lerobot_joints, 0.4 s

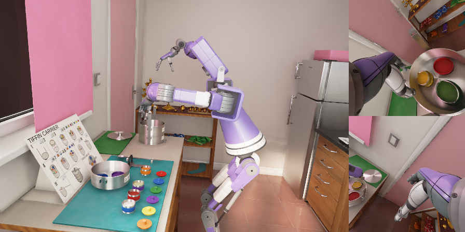R joints 19 124 33 89 115 -77 17, 463 -370 481, 0 0 -100, 100 0 0, 96, tips 15 -12 123, 21 106 124, 4 106 125, -13 107 122. L joints 122 14 -101 88 73 -48 20, 556 -104 170, 20 11 -97, -50 87 -1, 39, tips 15 -9 124, 15 -84 125, 6 -43 74, -10 -41 66. Torso joints 444. Base. Camera 197 1581 623, 9 -97 -24, -99 -10 6
{"right_j1.pos": 18.7, "right_j2.pos": 123.5, "right_j3.pos": 33.3, "right_j4.pos": 89.1, "right_j5.pos": 114.7, "right_j6.pos": -76.7, "right_j7.pos": 17.3, "right_grip.pos": 100, "right_thumb_x.pos": 14.9, "right_thumb_y.pos": -12.0, "right_thumb_z.pos": 123.1, "right_index_x.pos": 21.1, "right_index_y.pos": 105.6, "right_index_z.pos": 124.2, "right_middle_x.pos": 3.9, "right_middle_y.pos": 106.3, "right_middle_z.pos": 125.3, "right_ring_x.pos": -12.5, "right_ring_y.pos": 106.7, "right_ring_z.pos": 121.6, "left_j1.pos": 122.0, "left_j2.pos": 13.6, "left_j3.pos": -101.0, "left_j4.pos": 88.2, "left_j5.pos": 72.9, "left_j6.pos": -48.4, "left_j7.pos": 19.9, "left_grip.pos": 41, "left_thumb_x.pos": 15.4, "left_thumb_y.pos": -9.3, "left_thumb_z.pos": 124.3, "left_index_x.pos": 15.1, "left_index_y.pos": -83.6, "left_index_z.pos": 125.4, "left_middle_x.pos": 6.2, "left_middle_y.pos": -43.3, "left_middle_z.pos": 73.9, "left_ring_x.pos": -10.2, "left_ring_y.pos": -40.6, "left_ring_z.pos": 65.7, "t1.pos": 443.7, "forward.pos": 0.0, "left.pos": 0.0, "turn_left.pos": 0.0}

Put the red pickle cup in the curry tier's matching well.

{"right_j1.pos": 18.8, "right_j2.pos": 123.6, "right_j3.pos": 33.3, "right_j4.pos": 89.0, "right_j5.pos": 114.8, "right_j6.pos": -76.8, "right_j7.pos": 17.2, "right_grip.pos": 100, "right_thumb_x.pos": 14.9, "right_thumb_y.pos": -12.0, "right_thumb_z.pos": 123.1, "right_index_x.pos": 21.1, "right_index_y.pos": 105.6, "right_index_z.pos": 124.3, "right_middle_x.pos": 3.9, "right_middle_y.pos": 106.3, "right_middle_z.pos": 125.3, "right_ring_x.pos": -12.6, "right_ring_y.pos": 106.7, "right_ring_z.pos": 121.6, "left_j1.pos": 126.8, "left_j2.pos": 17.3, "left_j3.pos": -100.1, "left_j4.pos": 89.4, "left_j5.pos": 72.1, "left_j6.pos": -57.0, "left_j7.pos": 34.2, "left_grip.pos": 41, "left_thumb_x.pos": 14.6, "left_thumb_y.pos": -8.7, "left_thumb_z.pos": 124.3, "left_index_x.pos": 15.1, "left_index_y.pos": -84.0, "left_index_z.pos": 125.4, "left_middle_x.pos": 6.2, "left_middle_y.pos": -43.5, "left_middle_z.pos": 73.7, "left_ring_x.pos": -10.2, "left_ring_y.pos": -40.8, "left_ring_z.pos": 65.1, "t1.pos": 442.7, "forward.pos": 0.0, "left.pos": 0.2, "turn_left.pos": 0.0}
